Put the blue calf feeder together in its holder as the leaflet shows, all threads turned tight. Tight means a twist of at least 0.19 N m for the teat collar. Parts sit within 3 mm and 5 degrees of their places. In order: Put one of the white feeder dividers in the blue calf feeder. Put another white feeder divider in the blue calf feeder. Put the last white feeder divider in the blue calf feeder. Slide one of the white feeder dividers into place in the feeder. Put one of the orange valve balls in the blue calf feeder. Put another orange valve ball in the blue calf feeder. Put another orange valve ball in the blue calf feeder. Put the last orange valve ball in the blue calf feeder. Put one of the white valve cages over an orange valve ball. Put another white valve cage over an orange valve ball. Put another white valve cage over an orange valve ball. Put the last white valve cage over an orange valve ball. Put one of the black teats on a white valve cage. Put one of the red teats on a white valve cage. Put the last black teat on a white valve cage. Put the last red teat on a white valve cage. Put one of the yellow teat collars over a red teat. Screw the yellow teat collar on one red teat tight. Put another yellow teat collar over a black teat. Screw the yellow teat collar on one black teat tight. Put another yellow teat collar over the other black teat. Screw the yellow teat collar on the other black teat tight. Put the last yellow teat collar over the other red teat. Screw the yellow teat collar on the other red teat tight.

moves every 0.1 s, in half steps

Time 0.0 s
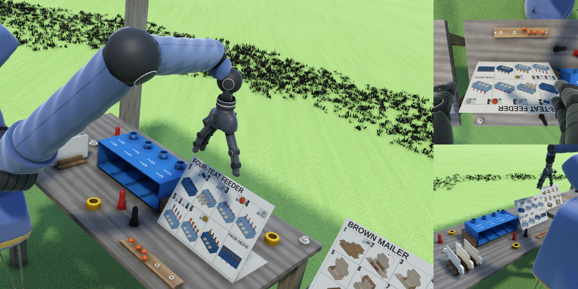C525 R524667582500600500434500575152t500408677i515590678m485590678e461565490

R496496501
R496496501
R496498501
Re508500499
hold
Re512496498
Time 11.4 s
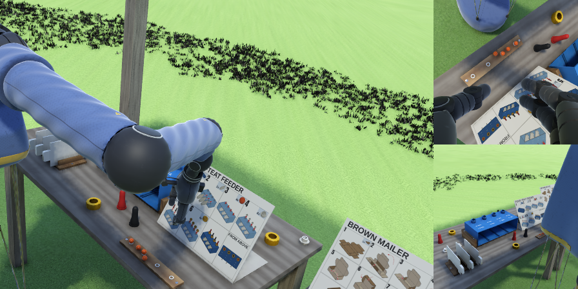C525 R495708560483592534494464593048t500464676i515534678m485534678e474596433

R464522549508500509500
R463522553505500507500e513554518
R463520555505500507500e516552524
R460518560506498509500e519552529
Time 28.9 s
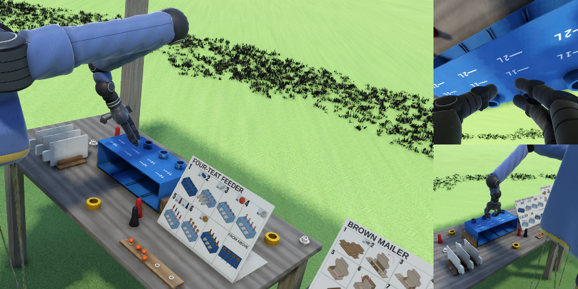C525 R442716697548587513473500596026t500475677i515523678m485523678e471577635

B483497527
B474496541
B467494553
B461493562
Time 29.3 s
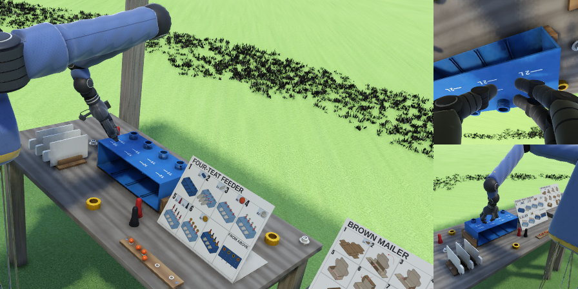C525 R415716702546587520460500592026t500475677i515523678m485523678e455577643

B458492568
B455492572
B455492572
B457492570
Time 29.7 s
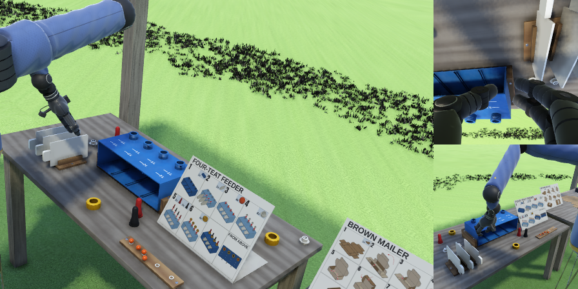C525 R372716702541587529441500581026t500475677i515523678m485523678e424577654

B460492564
B465494555
B473496543
B482497530
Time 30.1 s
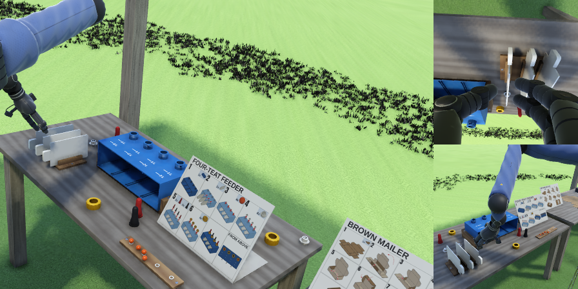C525 R345715697536586535431500572026t500475677i515523678m485523678e399578657

B490498516
hold
R500498498
hold
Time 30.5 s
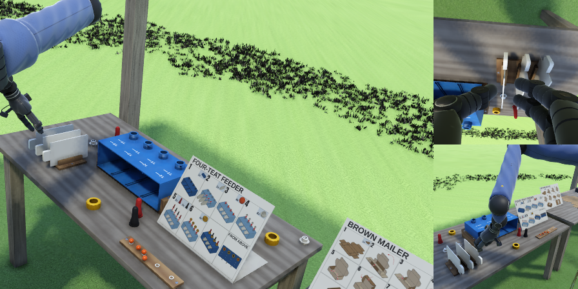C525 R340716696535587535429500570026t500475677i515523678m485523678e395578657

hold
R495496495
R495508495e492500501
R495522495e480496503
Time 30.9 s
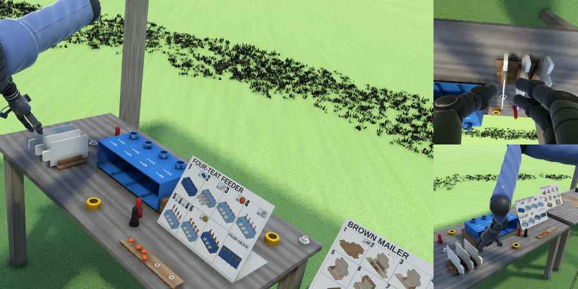C525 R340717696535587536429500570026t500475677i515523678m485523678e394577657

R495540495e469506507
R495554493e475526508
R497562494e485548509
R504562499502502500500e497552505
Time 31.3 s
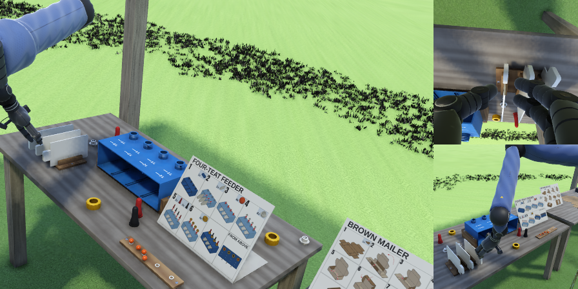C525 R339730695536586535429501570026t500475677i515523678m485523678e388582659

R505544503
R504528501
R500508502
R498502498
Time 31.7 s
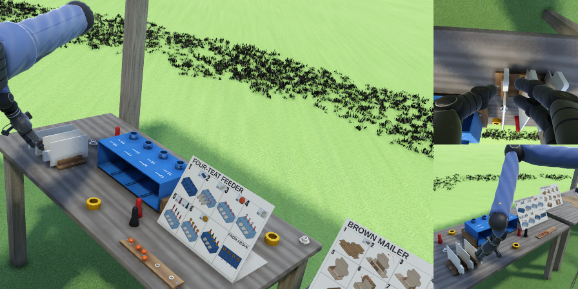C525 R341735696536586536429500571026t500475677i515523678m485523678e388587659

hold
hold
R500506502
R505514507
R510526512
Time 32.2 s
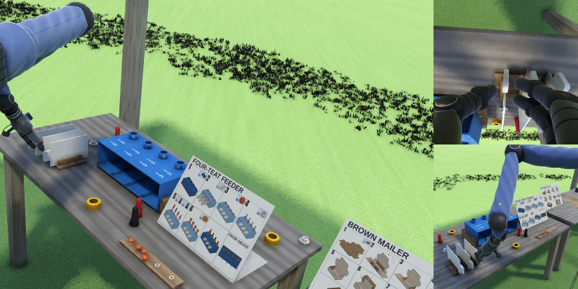C525 R341737696536586536429500571026t500475677i515523678m485523678e389589659

R515536518
R517540517e510532500
R515538516
R512532512
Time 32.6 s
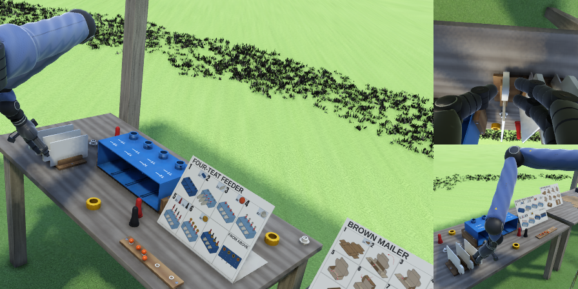C525 R345746700536586536429500571026t500475677i515523678m485523678e390595659

R510526510e521540494
R507516507e527538493
R505510503e523530494
R498504500500500500500e511522496
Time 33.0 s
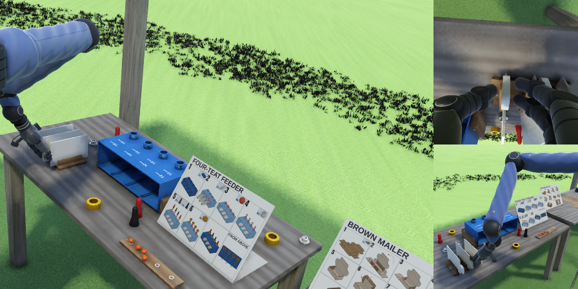C525 R347750702536586536429500571026t500475677i515523678m485523678e394602658

hold
R498498498
Rt500504500i500496500m500495500
Rt500505500i500495500m500494500
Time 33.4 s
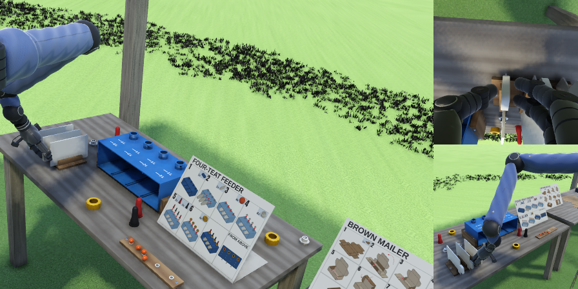C525 R347751702536586535429500571024t500476677i515523678m485523678e395603658

Rt500505500m500494500
Rt500505500i500495500m500494500
Rt500505500i500495500m500494500
Rt500505500i500495500m500494500
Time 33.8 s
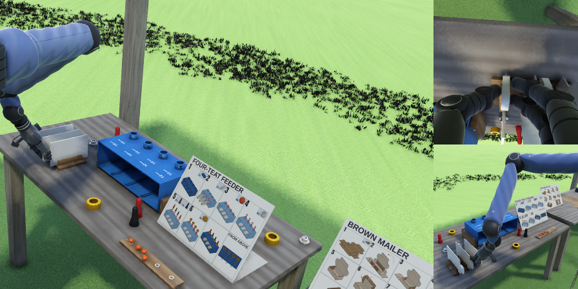C525 R347751702536586535429500571011t500482677i515517678m485515679e395603658

Rt500502500i500495500m500497499
Ri500499500
Rt500511495i500493497m500491496
Rt500521490i500486494m500483493
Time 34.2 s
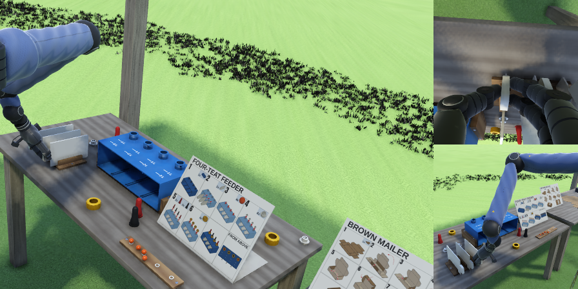C525 R347751702536586535429500571007t500484677i515514678m485514678e395603658

Rt500528485i500480490m500477489
hold
Rm500478490
hold
Rt500526487
R498496498
R498486498
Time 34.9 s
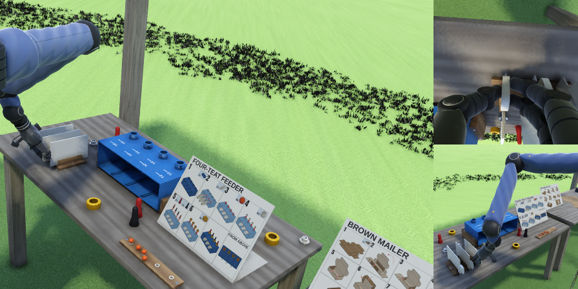C525 R347751702536586536429500571005t500485676i515513677m485513678e395603658

R495474497
R492456491
R491440481e507458503
R495438460e510458500
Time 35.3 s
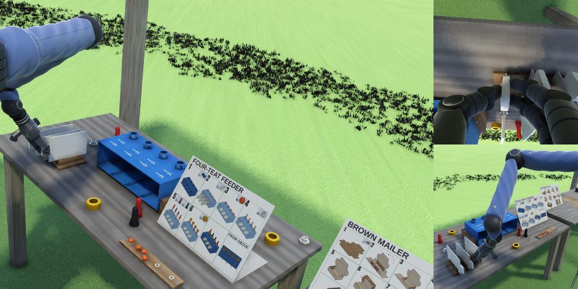C525 R346742700535587536429500571005t500485676i515513677m485513678e396596658

R504448438e517464495
R523462423e529474493
R542476417e541484489
R558492415502500500500e550490485
